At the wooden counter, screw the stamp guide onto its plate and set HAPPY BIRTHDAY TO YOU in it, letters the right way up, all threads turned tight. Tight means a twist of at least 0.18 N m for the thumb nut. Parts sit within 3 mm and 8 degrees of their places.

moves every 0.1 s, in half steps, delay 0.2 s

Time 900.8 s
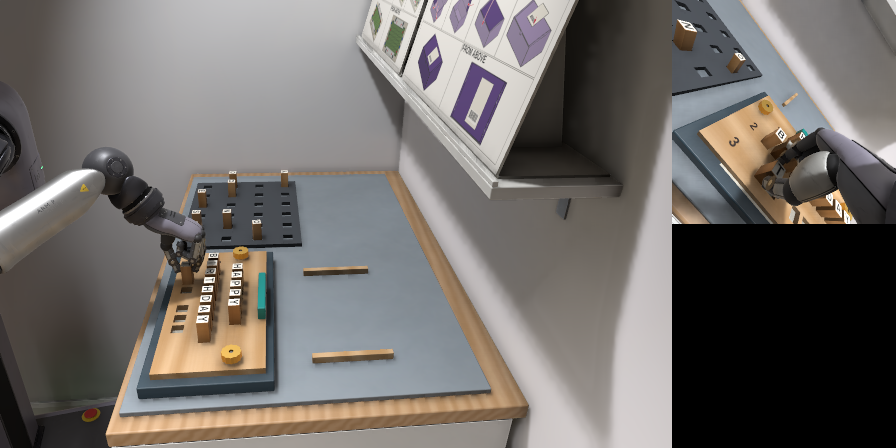C528 R443620436499600499599501514010t514523605i514553606m505538553r492536547e375593375

Rt499497500m500498506r500498506
Rt499499500m500499506r500498506
Rm500500505r500499505
Ri499500500m500500504
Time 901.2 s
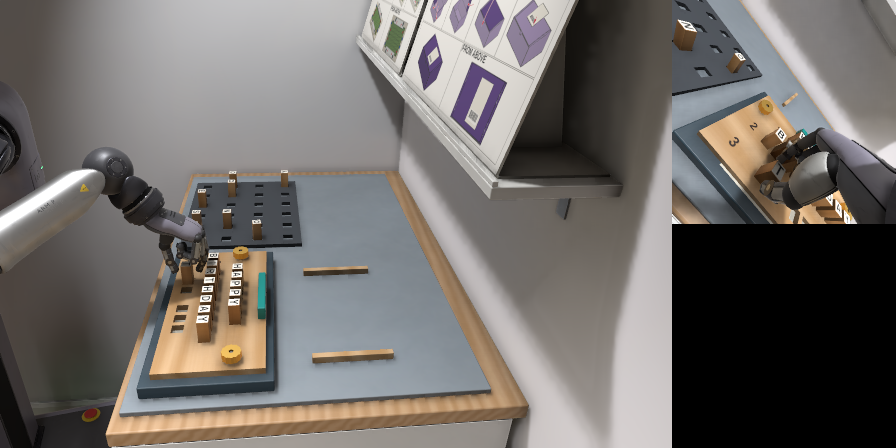C528 R443620436499600499599501514017t513519605i513559606m505536557r492534551e375593375

Rm500500502
R500494502m500500501
R500480502
R500468502
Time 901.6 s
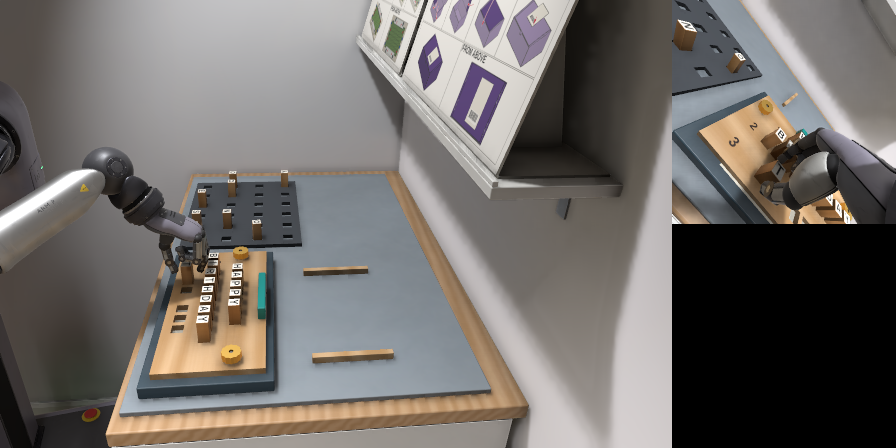C528 R442620436499600499599502514017t513518605i513560606m505536562r492534555e375593375

R499466504
R500472510
R503482527
R507492550
